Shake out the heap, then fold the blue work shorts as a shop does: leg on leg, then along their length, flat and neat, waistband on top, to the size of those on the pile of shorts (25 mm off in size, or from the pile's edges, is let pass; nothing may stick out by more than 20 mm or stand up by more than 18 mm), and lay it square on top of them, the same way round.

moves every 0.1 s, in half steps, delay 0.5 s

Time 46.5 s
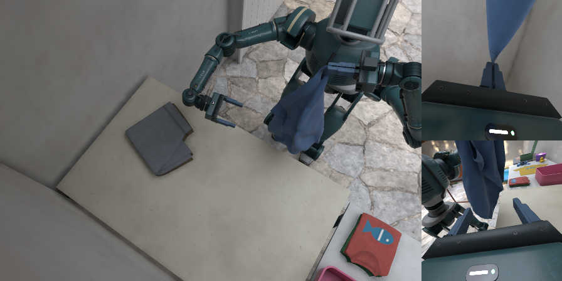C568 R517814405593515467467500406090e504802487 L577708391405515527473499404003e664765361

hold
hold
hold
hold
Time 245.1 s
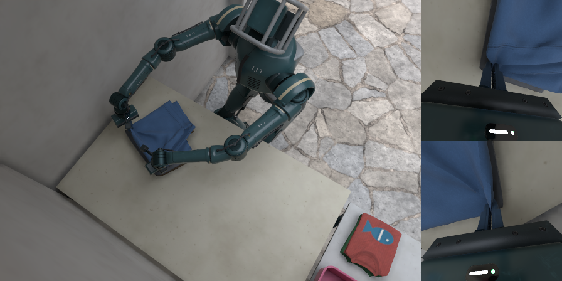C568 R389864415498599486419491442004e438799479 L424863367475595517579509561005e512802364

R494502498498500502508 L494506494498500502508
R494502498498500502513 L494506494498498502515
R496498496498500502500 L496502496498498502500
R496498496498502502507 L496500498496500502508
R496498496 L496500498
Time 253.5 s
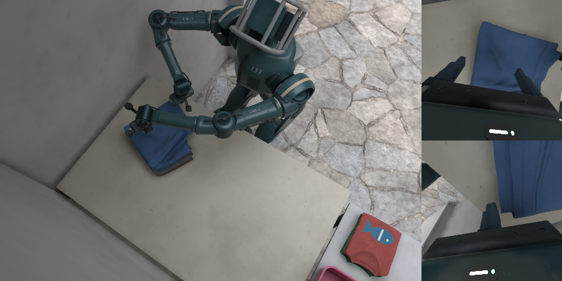C568 R448867453486597520419500441000e432788508 L411835402473595518578511561110e500787383

R494500494
R496500496
R498500498
hold
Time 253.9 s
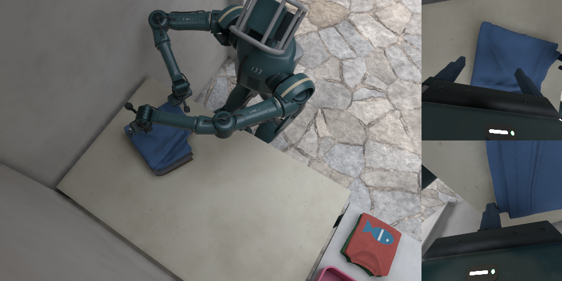C568 R446867451486597520419500441000e432788508 L411835402473595518578511561110e500787383

hold
R498502498
hold
R496500498502500500500
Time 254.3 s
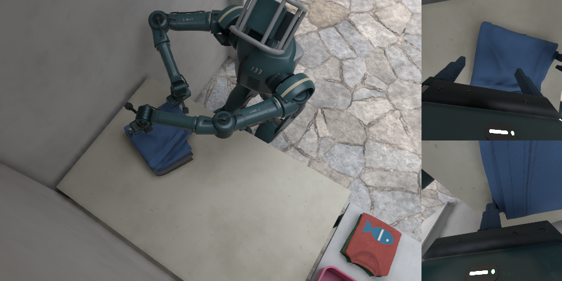C568 R445867450486597520419500441000e432788507 L411835402473595518578511561110e500787383

R496500498
R496500496
hold
hold
hold
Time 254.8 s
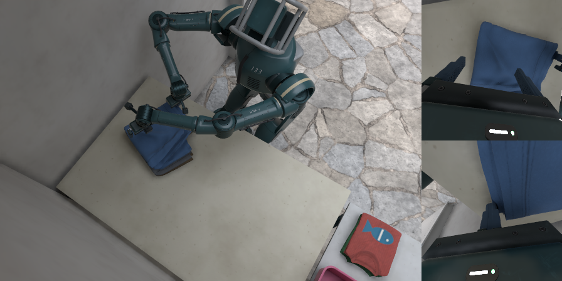C568 R444867450486597520419500441000e432788506 L411835402473595518578511561110e500787383

R508500506 L508504502
R516498512 L516510502
R524494518 L526514502
R526492518500500502510 L532518504
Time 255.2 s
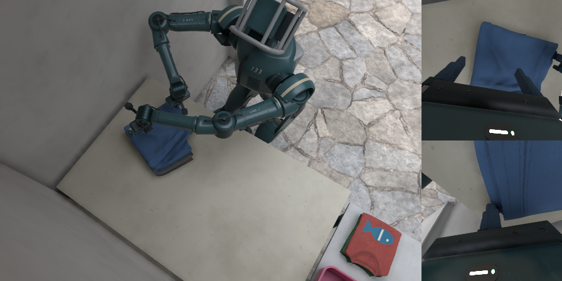C568 R444867449486597521419501441000e432788506 L411835402473595518578511561110e500787383

R522486514 L534518504500500498500
R514480510500502500517 L530518504502502496500
R510470506 L528518506502502494500
R510464506500500500509 L528518506502502494500
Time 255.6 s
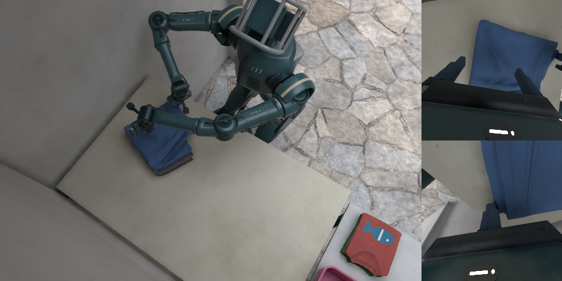C568 R447866452485597521419500441000e432788507 L414837403473595518578511561110e503788378

R508456504 L526516504502502496500
R504452502500500500504e504468508 L522514504504502496500
R502456502 L516512504504502496500
R502466500 L510508504
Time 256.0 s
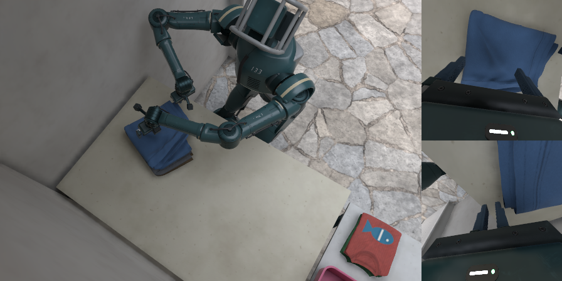C568 R450862454485597520419500442017e432786509 L420841404475595519579509561110e506789372

R500480500 L506506504
L502502500500500498500
hold
hold
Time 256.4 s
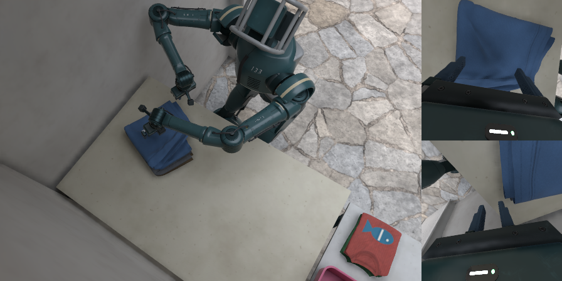C568 R451853455485597520419499441029e433780511 L425844405478595521580505560110e508790368

L500504494498500498495
L502512484496500496484
L504522474494500494500
L506528468494500492487
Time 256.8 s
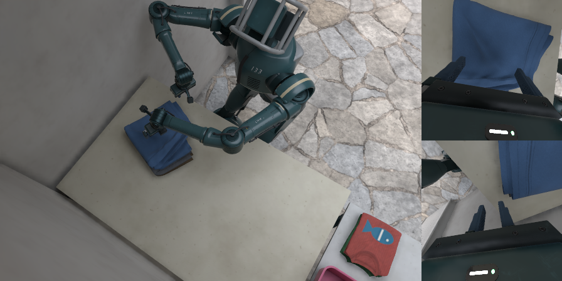C568 R451850455485597520419500441029e433779511 L426844405479595521580504560110e508791368

L506532468492502490500
L504534472492502488490
L504536476492500490500
L504536478492500492496
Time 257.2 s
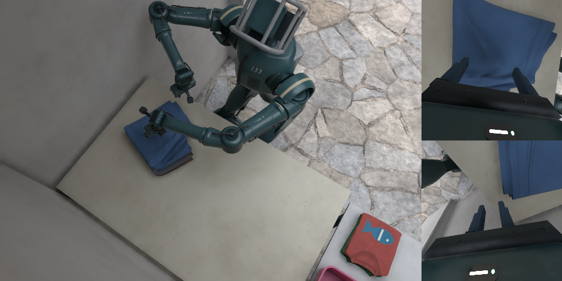C568 R451850455485597520419500441029e433779511 L426847402481596519580504560094e508791369

L504538482
L502538486
L502534490
L500524494
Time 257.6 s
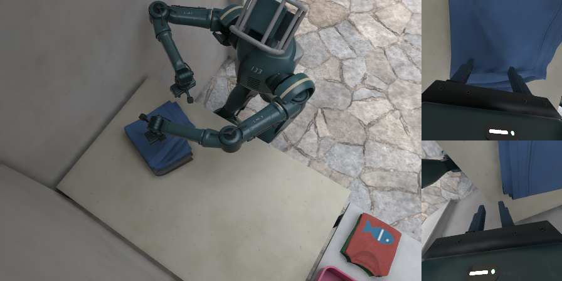C568 R451850455485597520419500441029e433779511 L427855396490599513581500559072e506794371

L500512498500500500497
L500504500500500500508
L500500500
hold
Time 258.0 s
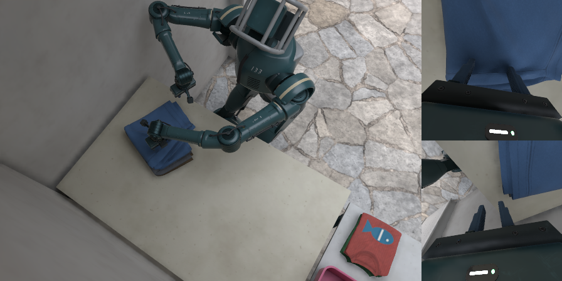C568 R451850455485597520419500441029e433779511 L428861393491599512581500559071e506798372

hold
hold
hold
hold
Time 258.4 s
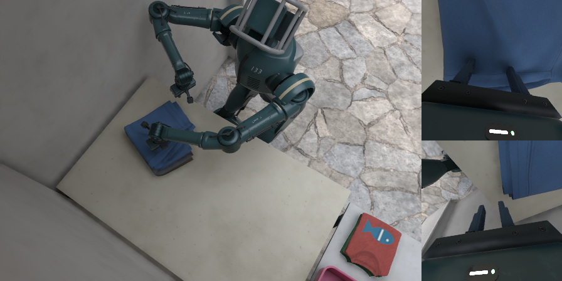C568 R451850455485597520419500441029e433779511 L428863393491599512581500559069e506798372

L500502500
hold
L500504500
hold
hold
L500502500
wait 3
L502502498
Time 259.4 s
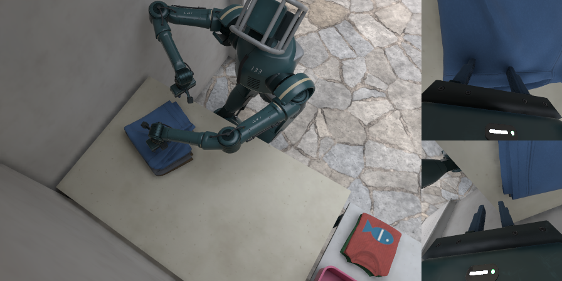C568 R451850455485597520419500441029e433779511 L428863393491599512581500559069e506799372

L504502494
L506502490
L506502488
L506502488
L506500488
L508500486
L508502486
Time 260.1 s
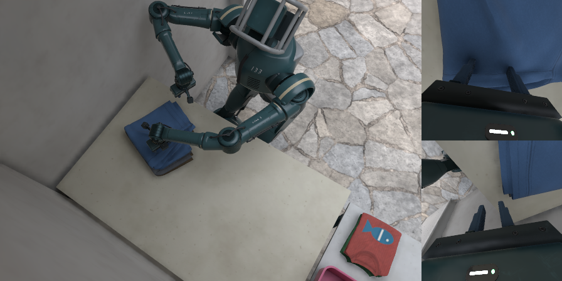C568 R451850455485597520419500441029e433779511 L429864392491599512581500559069e507799371

L506502488
L506502488
L506502488
L506502490
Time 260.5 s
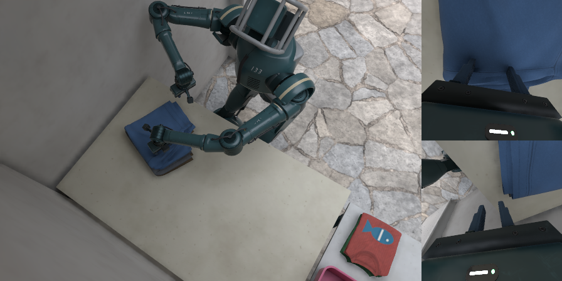C568 R451850455485597520419500441029e433779511 L430864389491599512581501559069e508799369

L506502492
hold
hold
L500500498
